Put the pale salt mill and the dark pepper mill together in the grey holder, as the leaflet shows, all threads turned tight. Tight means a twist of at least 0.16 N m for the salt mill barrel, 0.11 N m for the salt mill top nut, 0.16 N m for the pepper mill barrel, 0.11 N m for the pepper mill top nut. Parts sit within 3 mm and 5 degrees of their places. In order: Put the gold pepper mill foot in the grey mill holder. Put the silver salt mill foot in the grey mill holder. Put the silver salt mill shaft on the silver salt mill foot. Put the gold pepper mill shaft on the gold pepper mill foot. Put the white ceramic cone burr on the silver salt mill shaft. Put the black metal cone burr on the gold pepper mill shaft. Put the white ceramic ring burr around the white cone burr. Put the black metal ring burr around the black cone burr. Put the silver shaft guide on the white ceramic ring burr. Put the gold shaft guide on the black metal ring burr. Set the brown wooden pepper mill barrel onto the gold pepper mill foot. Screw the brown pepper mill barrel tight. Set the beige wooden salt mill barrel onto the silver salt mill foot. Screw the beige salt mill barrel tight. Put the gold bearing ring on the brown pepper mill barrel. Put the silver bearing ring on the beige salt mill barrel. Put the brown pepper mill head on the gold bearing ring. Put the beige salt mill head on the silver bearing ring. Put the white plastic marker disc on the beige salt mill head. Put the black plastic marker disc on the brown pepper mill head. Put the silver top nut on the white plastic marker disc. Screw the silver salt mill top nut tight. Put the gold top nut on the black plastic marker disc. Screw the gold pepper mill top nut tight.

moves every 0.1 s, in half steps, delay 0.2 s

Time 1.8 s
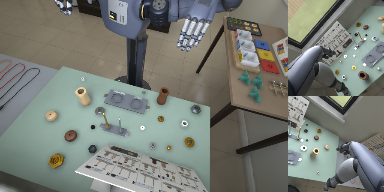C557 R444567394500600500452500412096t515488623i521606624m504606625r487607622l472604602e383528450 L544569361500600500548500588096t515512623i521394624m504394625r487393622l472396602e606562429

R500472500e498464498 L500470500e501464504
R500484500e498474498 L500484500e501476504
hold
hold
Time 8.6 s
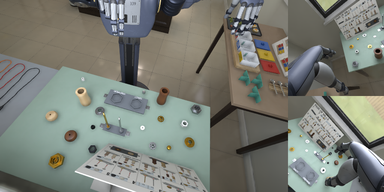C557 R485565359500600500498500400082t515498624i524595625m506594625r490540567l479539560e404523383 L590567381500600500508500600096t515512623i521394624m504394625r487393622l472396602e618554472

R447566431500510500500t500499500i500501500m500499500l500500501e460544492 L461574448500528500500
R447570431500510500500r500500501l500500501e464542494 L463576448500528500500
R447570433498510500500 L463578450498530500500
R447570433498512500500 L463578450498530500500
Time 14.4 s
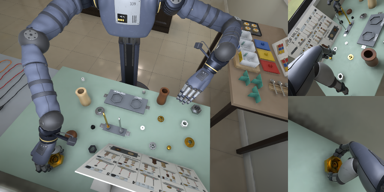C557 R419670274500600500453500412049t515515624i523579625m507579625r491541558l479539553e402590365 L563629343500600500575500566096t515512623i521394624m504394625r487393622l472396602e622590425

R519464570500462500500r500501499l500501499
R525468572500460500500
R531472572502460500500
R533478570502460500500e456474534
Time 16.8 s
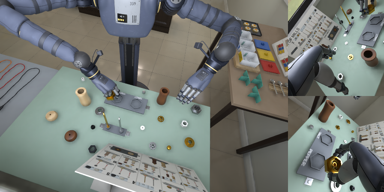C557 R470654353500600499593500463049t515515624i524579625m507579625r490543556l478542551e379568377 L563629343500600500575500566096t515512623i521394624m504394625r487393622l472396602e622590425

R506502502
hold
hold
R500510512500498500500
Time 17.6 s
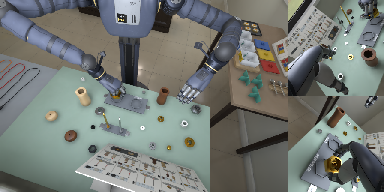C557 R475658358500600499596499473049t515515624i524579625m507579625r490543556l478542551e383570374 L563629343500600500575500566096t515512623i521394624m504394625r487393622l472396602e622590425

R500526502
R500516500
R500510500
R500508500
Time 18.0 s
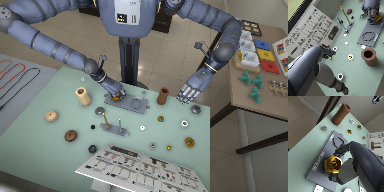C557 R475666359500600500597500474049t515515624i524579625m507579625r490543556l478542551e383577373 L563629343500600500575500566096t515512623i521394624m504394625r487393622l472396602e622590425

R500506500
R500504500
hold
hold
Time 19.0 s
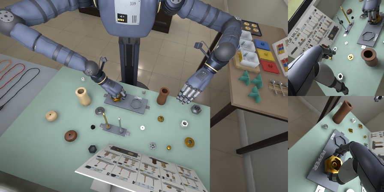C557 R475668359500600499597499474050t515514624i524579625m507579625r490543556l478542551e384579373 L563629343500600500575500566096t515512623i521394624m504394625r487393622l472396602e622590425

Rt500492500i500508500m500508500r500499502l500499501
Rr500497503l501498505
R500498500r500498506l500499503
R500486502i500501500r500499504l501498506
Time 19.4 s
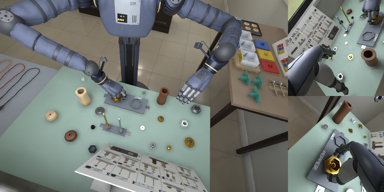C557 R475668359500600499597499474059t515510624i524584625m507584626r490543556l478542551e384579373 L563629343500600500575500566096t515512623i521394624m504394625r487393622l472396602e622590425

R500472502r500500503
R500458500r500500502
R498456500r500500502l500500502
R500472502r500500502
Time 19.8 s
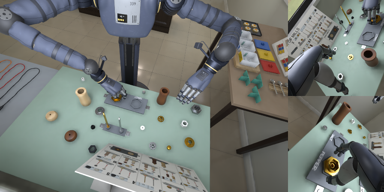C557 R475665359500600499597499474068t515505624i524588625m507588625r490540562l479539557e383577374 L563629343500600500575500566096t515512623i521394624m504394625r487393622l472396602e622590425

Rr500500502
R500500500r500500502
Rr500500502
hold
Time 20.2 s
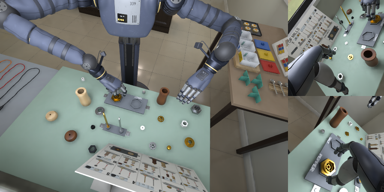C557 R475659359500600499597499474068t515505624i524588625m507588625r490540564l478539559e382572374 L563629343500600500575500566096t515512623i521394624m504394625r487393622l472396602e622590425

Lr500502500
Li501500500m501500500r500520501l501508504
Li502500500r501552487l503537506
Lm502500500r502563458l507561486
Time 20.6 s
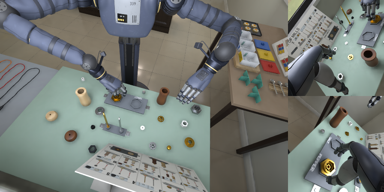C557 R475659359500600499597499474068t515505624i524588625m507588625r490540566l478539559e382572374 L563629343500600500575500566096t515512623i521394624m504394625r487395622l472396602e622590425

Li502500500r502544447l507556457
Lr502516459l505528452
Lr501502485l501504470
Lr500500498l500499493
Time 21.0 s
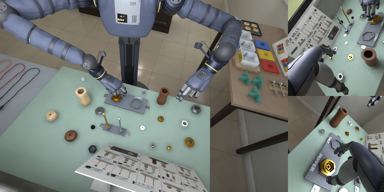C557 R475659359500600499597499474068t515505624i524588625m507588625r490540566l478539559e382572374 L563629343500600500575500566096t515512623i523395624m506394625r489460577l480461579e622590425

R498496500 L504500500t500496501i500507501m500504500r500500497l500500498
R486482496500502500500 L520504502500494500500t500488501i500513501m500512500
R470466492500508500500 L538512502500486500500t500489501i500507501m500512500
R452454487500512500500e454478542 L552532505500478500500t500494500i500505500m500505500l500500499
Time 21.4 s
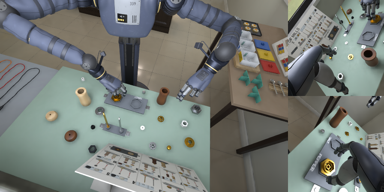C557 R475659359500600499597499474068t515505624i524588625m507588625r490540566l478539559e382572374 L564629343500600500575500566096t515510624i524399625m506396625r490460568l479461561e622590425

R434448481500514500500e441482557 L562552507500470500500t500498500i500499500
R420444477500516500500e427490575 L568568507500466500500t500491501i500506500m500504500r500500499l500500499
R412444473502518500500e433492579 L568578505498464500500t500498500i500502500m500504500
R408446473502518500500 L562584505498466500500t500490501i500504501m500505500
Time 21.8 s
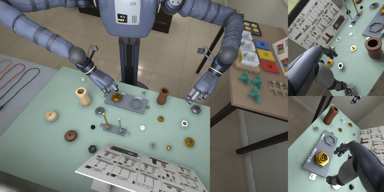C557 R465650356500600499594499467068t515505624i524588625m507588625r490540566l478539559e373567383 L574635344500600500564500576081t515501624i524406626m506404625r490460566l479461560e625585432

R406450471500518502500 L556582505500468500500t500503500i500499500m500501500
R404454473500518502500 L548574505500470500500r500500501
R404456471502518500500 L536562502500474498500t500505499m500499500
R404462471502518500500 L522548502500482498500
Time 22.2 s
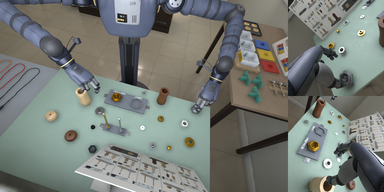C557 R443638350500600499588499453068t515505624i524588625m507588625r490540566l478539559e359566400 L588654345499600500541500591072t515495625i524409626m506409625r490460566l478461559e625581437

R406468473502516502500 L514536502500488500500
R416478475500514502500 L508520500498492500500
R432486479500512500500
R448498485500510500500
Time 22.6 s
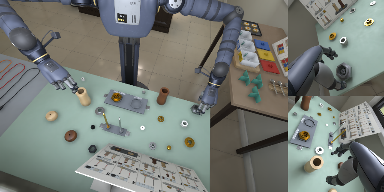C557 R423630344500600500582500442068t515505624i524588625m507588625r490540566l478539559e353568415 L593664345499600500529500596076t515499624i524408626m506408625r490460566l478461559e625583437

R462504488500508502500
R480504494
hold
R500500500
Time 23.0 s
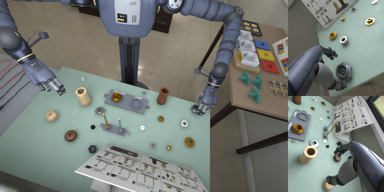C557 R413629341500600500578500437068t515505624i524588625m507588625r490540566l478539559e351570420 L593664345500600499528501596076t515499624i524408626m506408625r490460566l478461559e625584437

hold
L500502500t500495500i500503500m500504500
L500512502t500494500i500504500m500505500
L500526504502500500500t500494500
L500534504i500504500m500503500
L502534502t500496500i500501500
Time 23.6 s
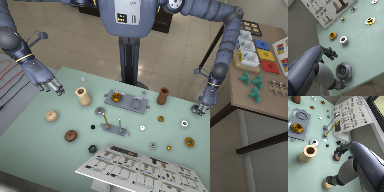C557 R413629341500600500578500437068t515505624i524588625m507588625r490540566l478539559e351570420 L593665345500600499528501596070t515496624i524410626m506411625r490460566l478461559e625584437

L502526500t500488500i500505500m500506499r500499498l501499499
L500518500t500497500i500501500m500502500r500500499l501500500
L500510500t500503500i500501500m501500500
Lr500500501
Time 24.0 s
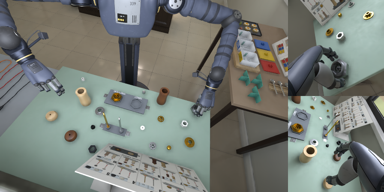C557 R413629341500600500578500437068t515505624i524588625m507588625r490540566l478539559e351570420 L593672346500600500528500596061t515490624i524413626m506414625r490460566l478461559e625588436

Lm500498500l500500501
hold
Lt500495500i500503500m500504500
Lt500494500i500504500m500505500
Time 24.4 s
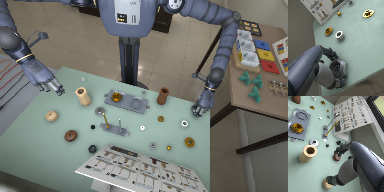C557 R413629341500600500578500437068t515505624i524588625m507588625r490540566l478539559e351570420 L593673346500600500528500596063t515492624i524414626m506414625r490460566l479461559e624589436

Lm500505500
Lt500495500i500505500m500505500
Lt500496500i500505500m500501500
Lt500501500i500505500m500499500
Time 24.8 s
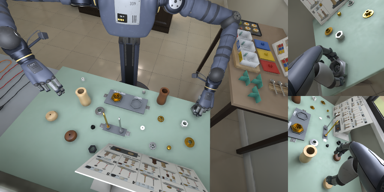C557 R413629341500600500578500437068t515505624i524588625m507588625r490540566l478539559e351570420 L593673346500600500528500596053t515487624i524418626m506419625r490460566l479461560e624589436

Lt500496500i500501500m500502500
Lt500487499i499505499m500507499r500500497l500500498
Lt501477496i499509498m500511497
Lt502476495i499511498m500511497r500500497l501500497
Lt502476495i499512498m499512497r500500497l501499497
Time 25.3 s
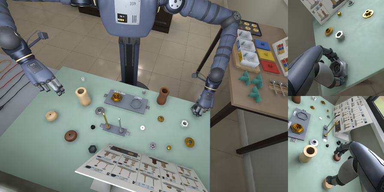C557 R413629341500600500578500437068t515505624i524588625m507588625r490540566l478539559e351570420 L593673346500600500528500596051t515486624i524420626m506420625r490460566l479461559e624589436

Lr500500497
Lr500500497l500500498
Lr500500497l500500498
hold
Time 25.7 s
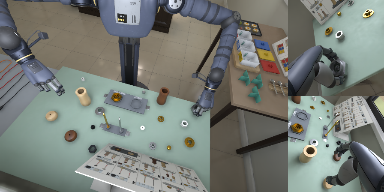C557 R413629341500600500578500437068t515505624i524588625m507588625r490540566l478539559e351570420 L593673346500600500528500596048t515484624i524421625m506421625r490460562l479460556e624589436

L498498500r500499497l500499498
L496488498
L492476494500502500500
L476466484500506500500t501477495r499499498l500499498
L456462478500510500500
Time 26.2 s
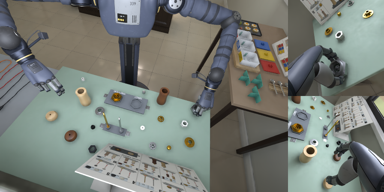C557 R413629341500600500578500437068t515505624i524588625m507588625r490540566l478539559e351570420 L593673346500600500528500596048t515484624i523421625m506421625r490459558l479460553e624588436

L432458473500512500500
L416454475500514500500r500498499
L408454481500516500500
L404456487500516500500
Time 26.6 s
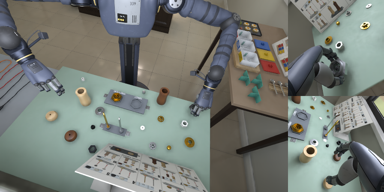C557 R413629341500600500578500437068t515505624i524588625m507588625r490540566l478539559e351570420 L584665341500600500534500594048t515484624i523421625m506421625r490458556l478459551e624591433

L400458491500516500500e482532456
Re500492498 L398462495500516500500e479532450
L398466499500516500500
L396470503500516500500
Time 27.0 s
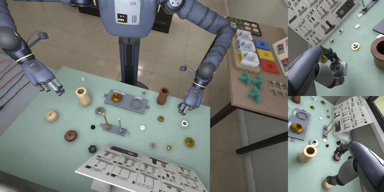C557 R413629341500600500578500437068t515505624i524588625m507588625r490540566l478539559e351570420 L564656338500600500545500589048t515484624i523421625m506421625r490457556l478459551e620598425

L394474507500516502500
L394478511500516502500
L396486513500516500500
L396494517500516500500
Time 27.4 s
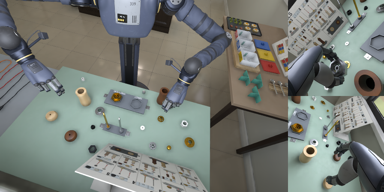C557 R413629341500600500578500437068t515505624i524588625m507588625r490540566l478539559e351569420 L542649338500600500555500583048t515484624i523421625m506421625r490457556l478459551e614606413

L400506523500516500500
L408518529500514500500
L426528529500512500500
L446534527500510502500
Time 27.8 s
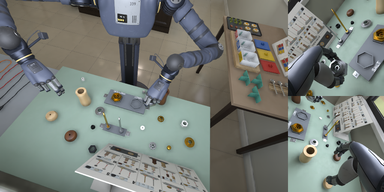C557 R413629341500600500578500437068t515505624i524588625m507588625r490540566l478539559e351569420 L520648342500600501565500576048t515484624i523421625m506421625r490457556l478459551e603614401

L466534524500508502500
L480528520500506500500
L490514510500504500500
L496506504
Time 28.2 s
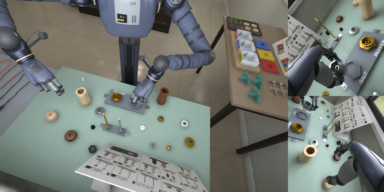C557 R413629341500600500578500437068t515505624i524588625m507588625r490540566l478539559e351569420 L507655347500600501570500571048t515484624i523421625m506421625r490457556l478459551e596621398

hold
hold
L496512506
L492526512
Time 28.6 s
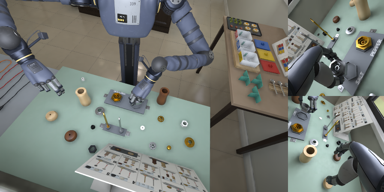C557 R413629341500600500578500437068t515505624i524588625m507588625r490540566l478539559e351569420 L506657349500600501571500570048t515484624i523421625m506421625r490457556l478459551e595622399

L492536512
L494540508
L498536504e500506508
L500526502
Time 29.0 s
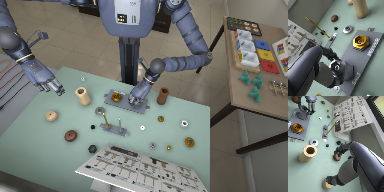C557 R413629341500600500578500437068t515505624i524588625m507588625r490540566l478539559e351569420 L504662350500600501571500570048t515484624i523421625m506421625r490457556l478459551e594624400

L502516500498500500500
L500512500
L500508500
L500506500
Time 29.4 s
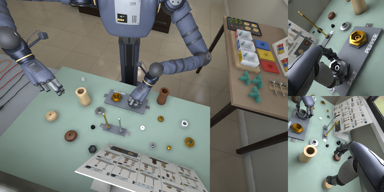C557 R413629341500600500578500437068t515505624i524588625m507588625r490540566l478539559e351569420 L504668351500600500572500570048t515484624i523421625m506421625r490457556l478459551e594626402

hold
hold
L500500500500502500500t500482497i499509499m500509498
Lt500494500i500503500m500503500
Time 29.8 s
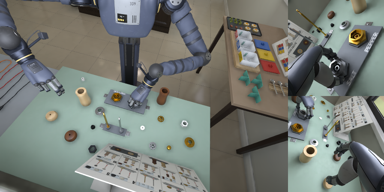C557 R413629341500600500578500437068t515505624i524588625m507588625r490540566l478539559e351569420 L504670351500600500572500570048t515484624i523421625m506421625r490457556l478459551e594626402

Lt500501500i500499500m500499500
Lt500502500i500498500m500498500
Lt500503500i500496500m500496500
Lt500504500i500496500m500496500
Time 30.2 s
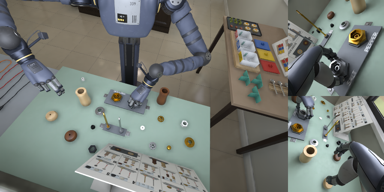C557 R413629341500600500578500437068t515505624i524588625m507588625r490540566l478539559e351569420 L504670351500600500572500569050t515486625i523420625m506420625r490457556l478459551e594626402

Lt500509500i500492500m500492500r500502504l500500503
L500496500t500507500i500495500m500495500l500501503
L500486500500498500500r500502507l501502506
L500472500t500501500l500501504
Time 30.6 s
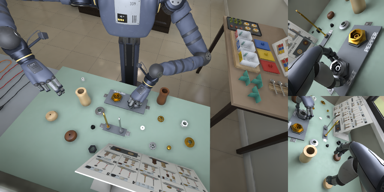C557 R413629341500600500578500437068t515505624i524588625m507588625r490540566l478539559e351569420 L504670351500600500572500569060t515490625i523415625m506415625r490457556l478459551e594626402

L500460500r500500503l500500503
L500456500r500500502l500500502
L500472500r500500502
L500490500r500501503
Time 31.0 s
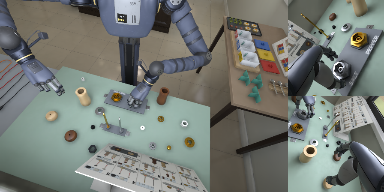C557 R413629341500600500578500437068t515505624i524588625m507588625r490540566l478539559e351569420 L504664351500600500571500570068t515495625i523412625m506412625r490459563l478460557e594625401

Lr500500502l501500501
Lr500500501
L500498498502500502500t500497500i500505500m500504500l501501501
L500484488508496508500t500489500i500512500m500512500
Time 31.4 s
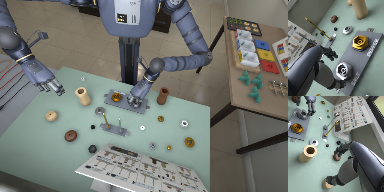C557 R413629341500600500578500437068t515505624i524588625m507588625r490540566l478539559e351569420 L504661351500600500571500570068t515495625i523412625m506412625r490460566l479460559e594624400

L502472476516490514500t500489500i500512500
L502466464520486520500t500489500i500512500m500512500
L502466458522486524500t500490500i500510500m500510500
L502470454522486526500t500491500i500505500m500505500
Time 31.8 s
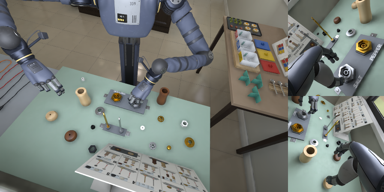C557 R413629341500600500578500437068t515505624i524588625m507588625r490540566l478539559e351569420 L504657347492599508568500573047t515485625i523423625m506423625r490459566l479461559e594623399

L503472452522486526500t500497500i500504500m500504500
L503474452520486526500t500496500
L503476452518486526500t500496499i500503500m500503500
L503478452518484526500t500497500i500501500m500501500
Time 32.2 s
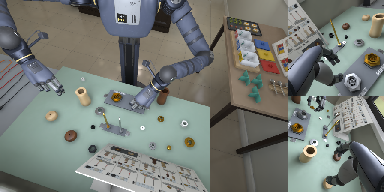C557 R413629341500600500578500437068t515505624i524588625m507588625r490540566l478539559e351569420 L504650338472594522560499580032t515477625i523431625m506430625r490459566l479461559e594621396

L503480450518484528500t500499500
L501482450516486528500
L501484452516486528500
L499484452516486528500
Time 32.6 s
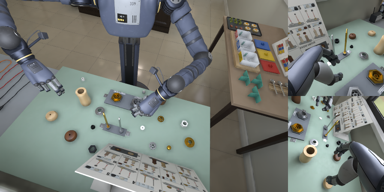C557 R413629341500600500578500437068t515505624i524588625m507588625r490540566l478539559e351569420 L503645328451582529551500586027t515474625i523432625m506432625r490459566l479461559e591622394

L499486452516486530500
L495486450514484530500
L493488452512484530500
L488490454512486528500
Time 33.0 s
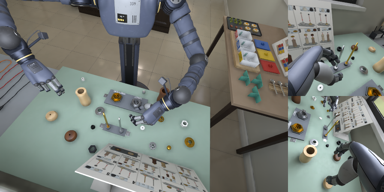C557 R413629341500600500578500437068t515505624i524588625m507588625r490540566l478539559e351569420 L502641319434568532544500590027t515474625i523432625m506432625r490459566l479461559e586624392

L484494456512486528500
L480494464508488526500
L480500478506490520500
L488500490504494510500
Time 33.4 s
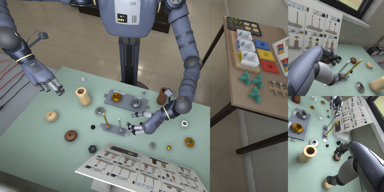C557 R413629341500600500578500437068t515505624i524588625m507588625r490540566l478539559e351569420 L499638307417547529533500595027t515474625i523432625m506432625r490459566l479461559e578627390

hold
hold
L500500500
L498502500
L486504506
